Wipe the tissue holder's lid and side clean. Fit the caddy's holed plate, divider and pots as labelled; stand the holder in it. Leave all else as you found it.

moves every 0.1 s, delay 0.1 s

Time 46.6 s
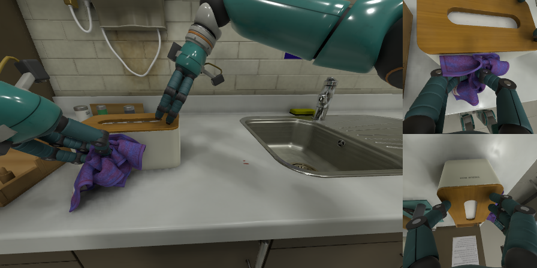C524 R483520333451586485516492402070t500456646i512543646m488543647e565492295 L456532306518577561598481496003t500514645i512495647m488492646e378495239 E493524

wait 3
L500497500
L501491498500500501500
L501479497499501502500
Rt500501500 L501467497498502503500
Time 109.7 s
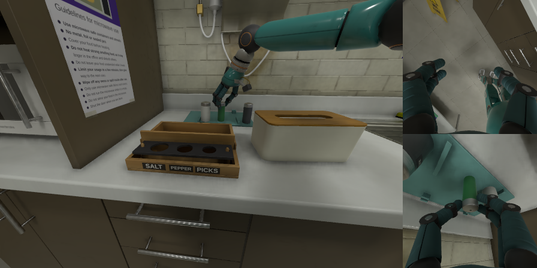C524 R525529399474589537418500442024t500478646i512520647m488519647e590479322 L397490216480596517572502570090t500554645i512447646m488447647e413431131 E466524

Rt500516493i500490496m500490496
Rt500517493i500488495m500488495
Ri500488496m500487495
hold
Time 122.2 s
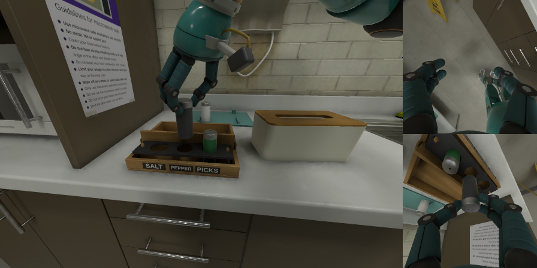C524 R495514322468588536427501432026t500478645i512521646m488522647e583474325 L397490216480596517572502570090t500554645i512447646m488447647e413431131 E466524

R500509500
R500505500
hold
hold
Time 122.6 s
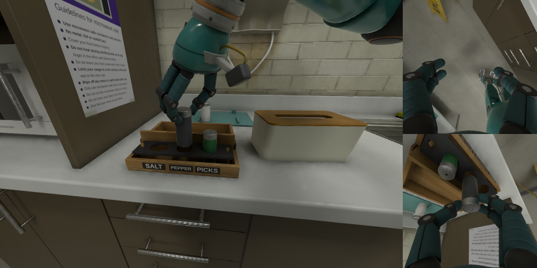C524 R495517322468588536427501432026t500478645i512521646m488522647e583476324 L397490216480596517572502570090t500554645i512447646m488447647e413431131 E466524

hold
R500501501499500500500
R500502503498500500500
R500504503498500501500
R501505503498500501500
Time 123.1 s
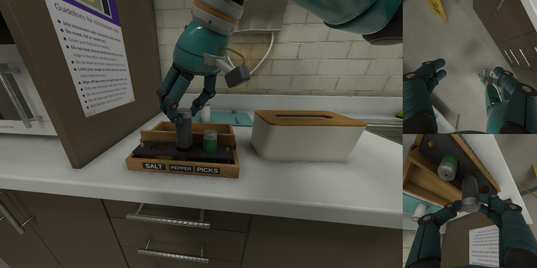C524 R495518323468588534427500432026t500478645i512521646m488522647e583477324 L397490216480596517572502570090t500554645i512447646m488447647e413431131 E466524

R501505502
R500506500499500500500
R500508499
R500510500
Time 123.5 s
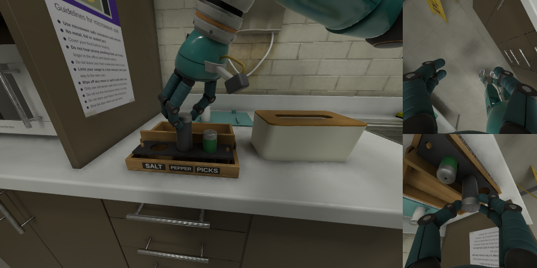C524 R495521323468589532427498432026t500478645i512521646m488522647e585478324 L397490216480596517572502570090t500554645i512447646m488447647e413431131 E466524

R500512500
R500514500
R500514500
R500511500t500515495m500486495
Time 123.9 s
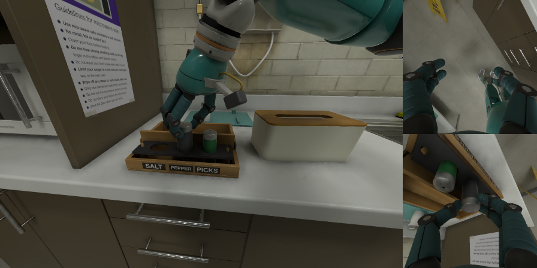C524 R495526323468589532427498432026t500478645i512521646m488522647e585481323 L397490216480596517572502570090t500554645i512447646m488447647e413431131 E466524

R500508500
R500505500
hold
R500501499
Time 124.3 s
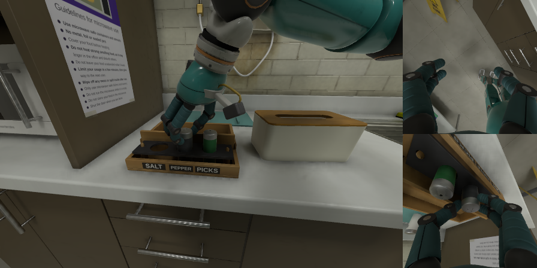C524 R495529323468589532427498432026t500478645i512521646m488522646e585483323 L397490216480596517572502570090t500554645i512447646m488447647e413431131 E466524

hold
R500500500
Rt500512497i500491498m500490497
Rt500504499i500497499m500497499
R500499500500499500500t500499500i500501500m500501500
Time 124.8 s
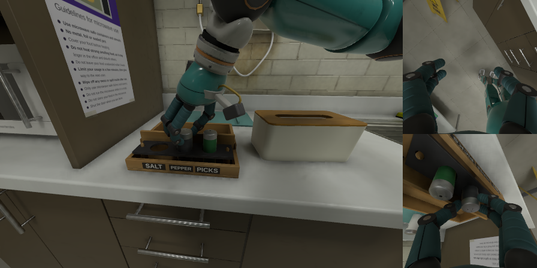C524 R495529323468589532427498432026t500478645i512521646m488522646e585483323 L397490216480596517572502570090t500554645i512447646m488447647e413431131 E466524

R500499500500497500500t500498500i500502500m500502500
R500497500500496500500t500497500i500503500m500503500
R500491500500496500500t500496500i500504500m500504500
R500484501500496500500t500488500i500512500m500511500
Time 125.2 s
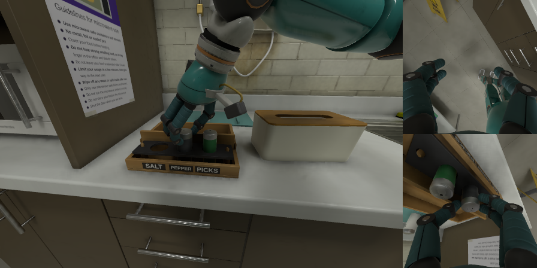C524 R495529323467589531429498429031t500475646i512523646m488524647e586482323 L397490216480596517572502570090t500554645i512447646m488447647e413431131 E466524

R501478504500496500500t500486500i500514500m500514500
R502475509m500511500
R504480521500502499500
R506488533500506499500i500503500
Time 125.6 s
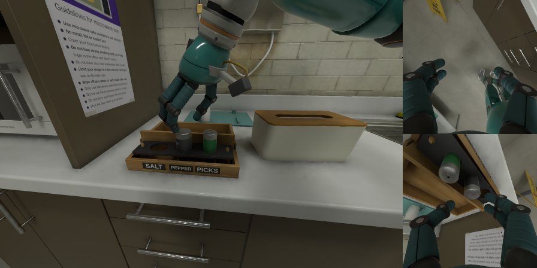C524 R495520325465589529433498426057t500462646i512536647m488536647e588477323 L397490216480596517572502570090t500554645i512447646m488447647e413431131 E466524

R508495542500508500500e507491498
R509498548500509500500
R509500550501509500500
R509500550501510500500
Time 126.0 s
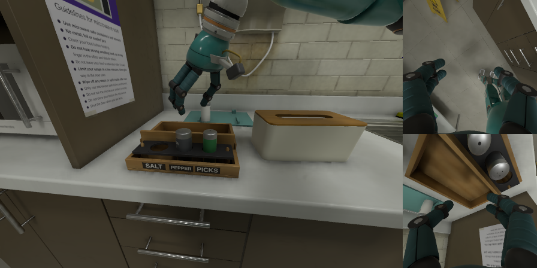C524 R498517342469589533426498433061t500460646i512539646m488538647e590473322 L397490216480596517572502570090t500554645i512447646m488447647e413431131 E466524

R509500550501510499500
R509500550501510499500
R509500549501510500500
R509500549501510500500
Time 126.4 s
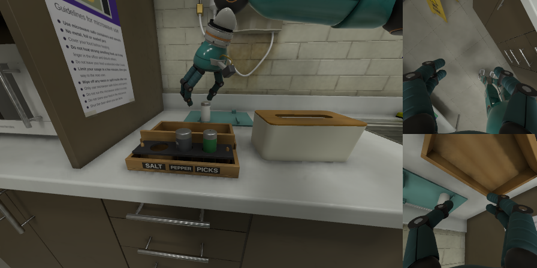C524 R503517364475589537417499445061t500460646i512539646m488538647e589473323 L397490216480596517572502570090t500554645i512447646m488447647e413431131 E466524

R509499550501509499500
R508500549500509499500
R507500544500509500500
R506502537501507500500
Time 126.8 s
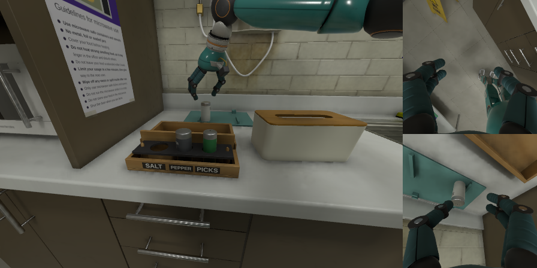C524 R507517385481589540410500457061t500460646i512539646m488538647e582474325 L397490216480596517572502570090t500554645i512447646m488447647e413431131 E466524

R504504524501505500500
R503507512
R501506505501501500500
R500504501
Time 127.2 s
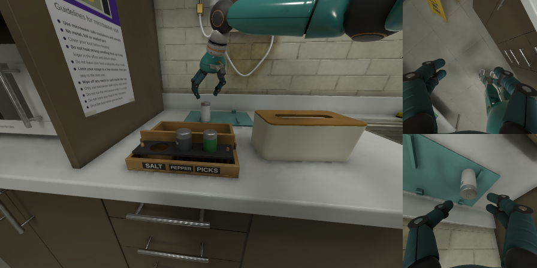C524 R509518396484589542407500464061t500460646i512539646m488538647e576475326 L397490216480596517572502570090t500554645i512447646m488447647e413431131 E466524

hold
hold
hold
R499503501t500505500i500495500m500495500
R499506503
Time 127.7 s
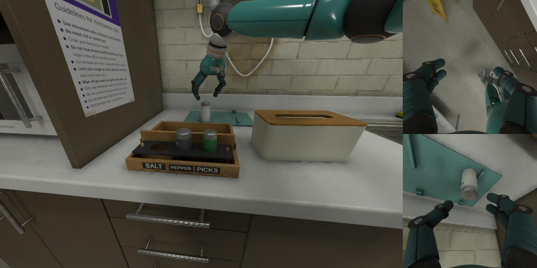C524 R509520396484589542407500464061t500460646i512539646m488538647e576476326 L397490216480596517572502570090t500554645i512447646m488447647e413431131 E466524

R498511505t500505500i500495500m500495500
R498514506t500505500i500495500m500495500
R499516504t500505500i500495500m500495500
R499516501t500505500i500495500m500495500
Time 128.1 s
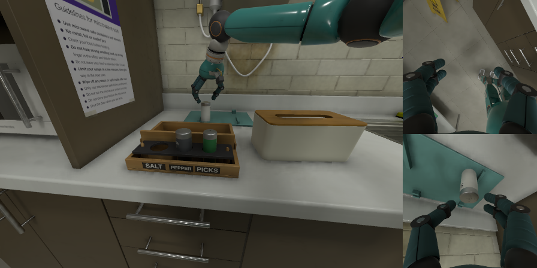C524 R508524398484589542407500464050t500466646i512533647m488533647e575478326 L397490216480596517572502570090t500554645i512447646m488447647e413431131 E466524

R499513500t500505500i500495500m500495500
R500508500t500505500i500495500m500495500
R501504500t500502500i500495500m500495500
Rt500499500i500495500m500495500
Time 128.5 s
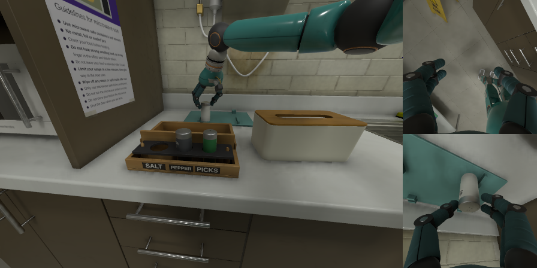C524 R508529399484589542407500464038t500472646i512527647m488527647e574480326 L397490216480596517572502570090t500554645i512447646m488447647e413431131 E466524

Ri500499500m500495500
Ri500501500m500495500
Rt500501500i500499500m500499500
Rt500507499i500495499m500497499
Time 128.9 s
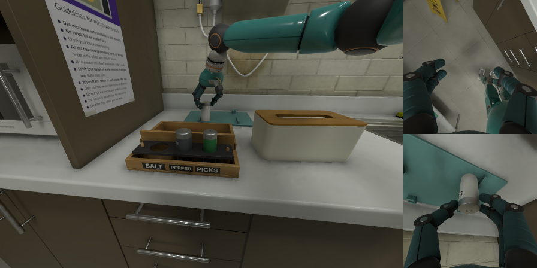C524 R508530399484589542407500464036t500471646i512525647m488523647e574480326 L397490216480596517572502570090t500554645i512447646m488447647e413431131 E466524

Rt500510497i500493498m500495498
Rt500508498
Rt500509498i500493499m500493498
Rt500510497i500492498m500492497
Rt500511497
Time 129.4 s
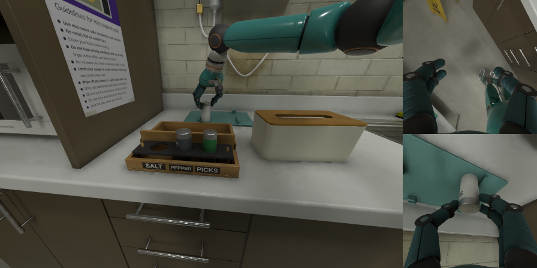C524 R508530399484589542407500464033t500473645i512523647m488522647e574480326 L397490216480596517572502570090t500554645i512447646m488447647e413431131 E466524

R500498500t500512497i500491498m500491498
R500494500m500491498
R500486500
R500478498
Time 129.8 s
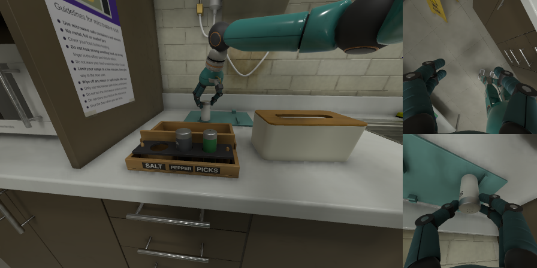C524 R508528399484589542407500464032t500473645i512523647m488522647e574480326 L397490216480596517572502570090t500554645i512447646m488447647e413431131 E466524

R498472494501499499500
R495471488501498499500t500513496i500489497m500489497e503484501
R490478476500497499500t500515495i500488496m500488496e507487500
R487486465500495500500t500516495i500487496m500487496
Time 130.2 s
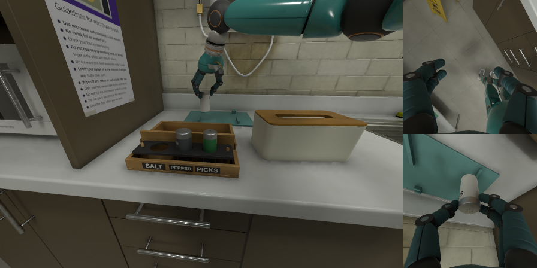C524 R507517395484589543407501462032t500473645i512523647m488522647e575475326 L397490216480596517572502570090t500554645i512447646m488447647e413431131 E466524

R484493457500494500500
R483494454500493500500
R482496453499493500500
R482496453499493500500
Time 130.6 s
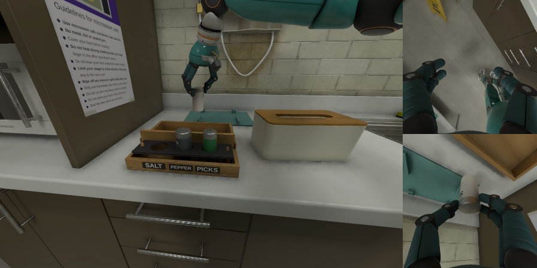C524 R500513376480589542411502454031t500474645i512523647m488522646e579473326 L397489216480596517572502570090t500554645i512447646m488447647e413430131 E466524

R481495453500493500500
R481496453500493500500
R482496453499493500500
R482496454499492500500
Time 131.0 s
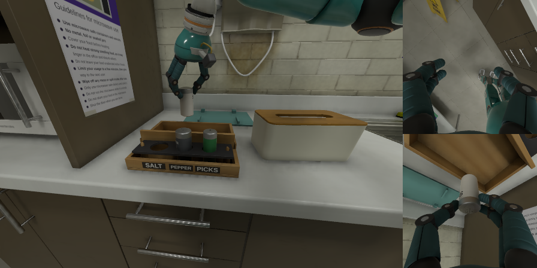C524 R491511356476589539417502445031t500474645i512523647m488522646e578473326 L397490216480596517572502570090t500554645i512447646m488447647e413430131 E466524

R482496454499492500500e486498502
R482497454500493500500e483498502
R483500455500493500500e481501502
R485504460499494500500e481504501
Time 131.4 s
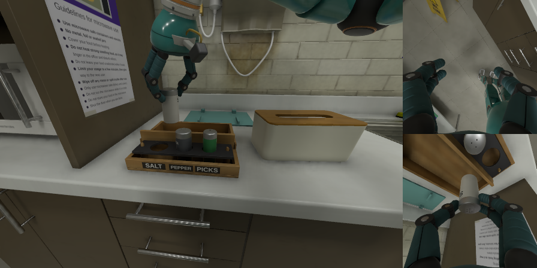C524 R483510336472589537423502436031t500474645i512523647m488522646e573473327 L397490216480596517572502570090t500554645i512447646m488447647e413431131 E466524

R488510471499496500500
R492514482500497500500
R497517491
R499514497
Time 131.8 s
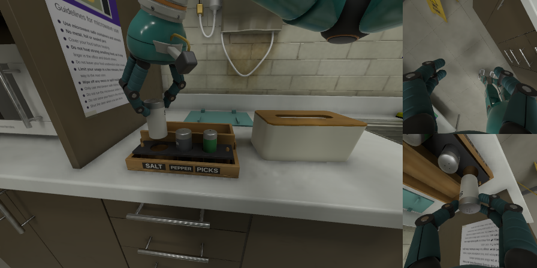C524 R479515325470589534427502432031t500474645i512523647m488522646e566475327 L397490216480597517572502570090t500554645i512447646m488447647e413431131 E466524

R500509499
R500504499
R500501500
hold
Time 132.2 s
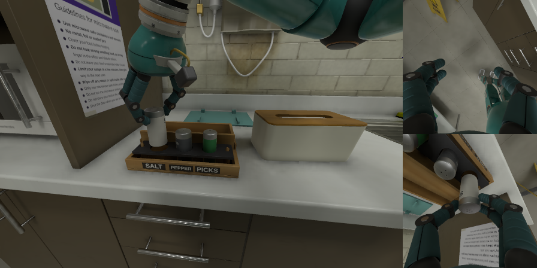C524 R479518324470589534427502432031t500474645i512523647m488522646e566478327 L397490216480596517572502570090t500554645i512447646m488447647e413431131 E466524

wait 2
R500500500499500500500
R500501500498500500500
R500502501498500499500
R500503501
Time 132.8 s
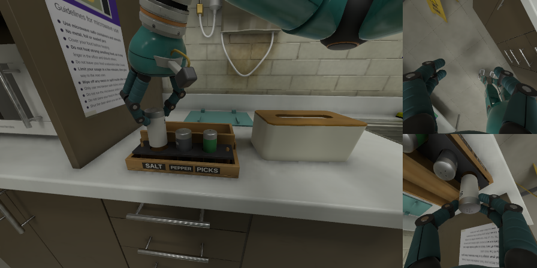C524 R479519324470590533427501432031t500474645i512523647m488522646e566478327 L397490216480596517572502570090t500554645i512447646m488447647e413431131 E466524

R500504500499500500500
R500506499
R500507500
R500510499
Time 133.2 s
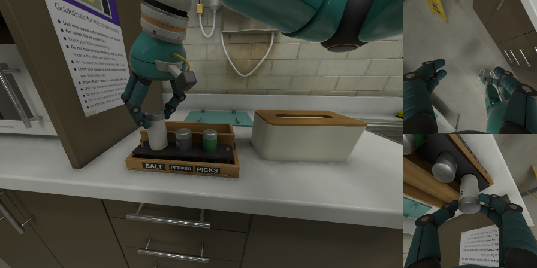C524 R479521325471590532427500432031t500474645i512523647m488522646e567479327 L397490216480596517572502570090t500554645i512447646m488447647e413431131 E466524

R500512500
R500514500
R500513500
R501512499
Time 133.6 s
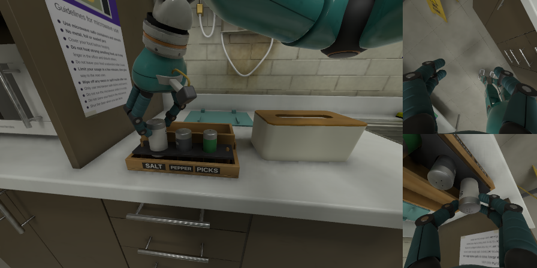C524 R479526325471590532427500432031t500474645i512523647m488522646e567482326 L397490216480596517572502570090t500554645i512447646m488447647e413431131 E466524

R501508500
R500505500
hold
hold
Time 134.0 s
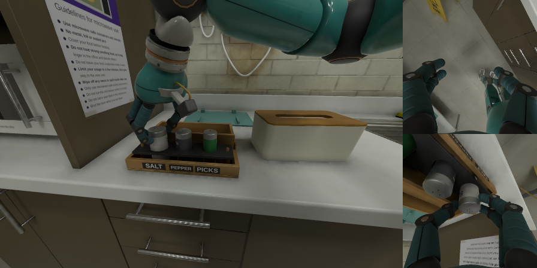C524 R479530325471590532427500432031t500474645i512523647m488522646e567484326 L397490216480596517572502570090t500554645i512447646m488447647e413431131 E466524

hold
R500500500500499500500t500508498i500493498m500494498
Rt500499500i500499500m500499500
R500499500500498500500t500499500i500502500m500501500
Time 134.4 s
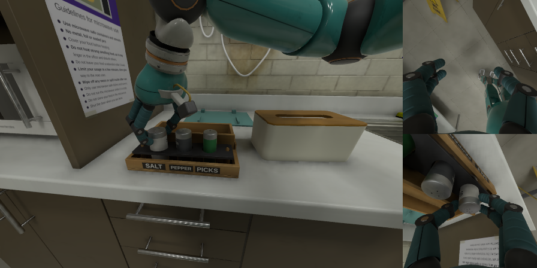C524 R479530324470590532427500431032t500473645i512523647m488522647e567484326 L397490216480596517572502570090t500554645i512447646m488447647e413431131 E466524

R500496500500496500500t500498500i500503500m500503500
R501489500500495500500t500497500i500504500m500504500
R502483501500495499500t500493500i500509500m500510500
R507479501500494499500t500485500i500516500m500517500
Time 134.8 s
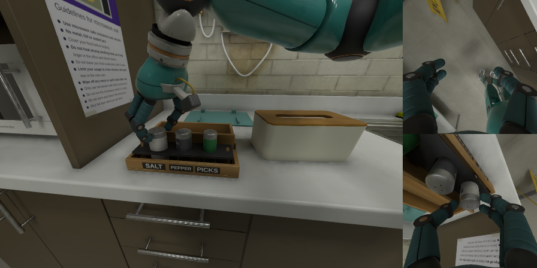C524 R479527324469590530431500427039t500470646i512527647m488525647e568483326 L397490216480596517572502570090t500554645i512447646m488447647e413431131 E466524

R516479503500493500500t500478500i500522500m500523500
R530485506499492500500t500474500i500526500m500527500
R542492508499491499500t500473500i500527500m500527500
R549497508499490499500t500477499i500526499m500526499
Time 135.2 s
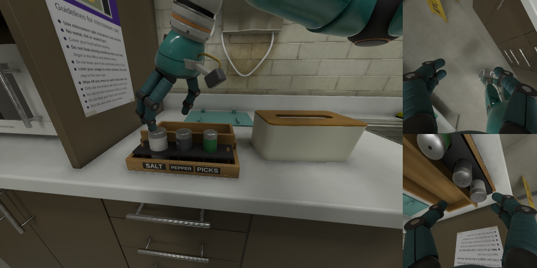C524 R488519326466590526440500420091t500444646i512553648m488553648e578477326 L397490216480597517572502570090t500554645i512447646m488447647e413431131 E466524

R550499508499489499500t500479495i500524495m500524495
R551499509499489498500
R551499509499489498500t500493497
R551499509499488499500t500496498
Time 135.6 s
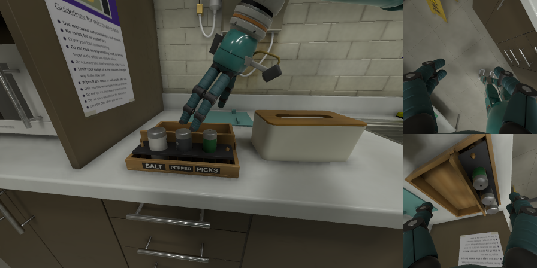C524 R510518330464591519453500411126t500420642i512579644m488579644e603468317 L397490216480596517572502570090t500554645i512447646m488447647e413431131 E466524

R551499509499488499500t500498499
R552498509499489499500t500499500
R552499509499489499500
R551499509500489498500
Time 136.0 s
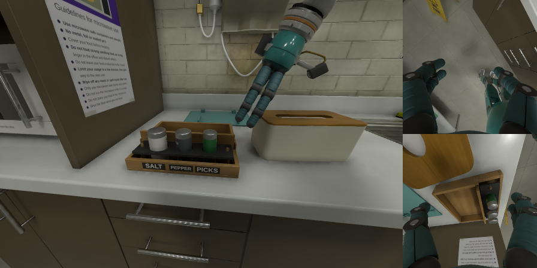C524 R532517333462592512469500405126t500417641i512581643m488581643e621452301 L397490216480596517572502570090t500554645i512447646m488447647e413431131 E466524

R551499509500489498500
R551499509499488499500
R551499508499488499500e505483477
R546499507499489499500
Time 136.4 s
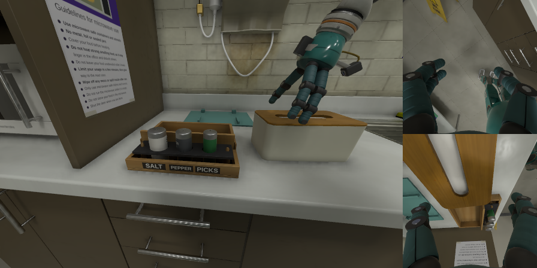C524 R554517337462592506485500401126t500418642i512581643m488581643e625437286 L397490216480596517572502570090t500554645i512447646m488447647e413431131 E466524

R539501506500491499500
R526504504500494499500
R513507502500496499500
R505506501
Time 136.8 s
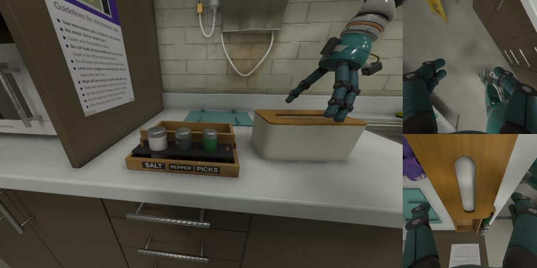C524 R568517339462593502496500400126t500418642i512581643m488581643e627433281 L397489216480596517572502570090t500554645i512447646m488447647e413430131 E466524

R502504501
R500502500
hold
hold
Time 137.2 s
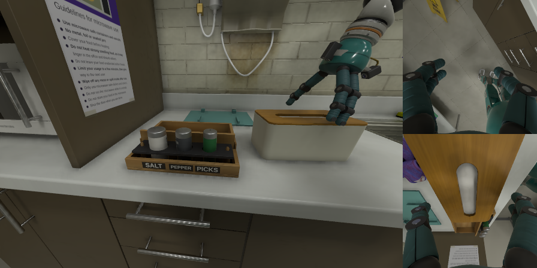C524 R569519340463593501497500400126t500418642i512581643m488581643e627434281 L397489216480596517572502570090t500554645i512447646m488447647e413430131 E466524

hold
R499504500500501500500t500507504i500495503m500495503
R498508499
R499513499500501500500i500495503m500495503
R500516500t500503501i500494502m500495502
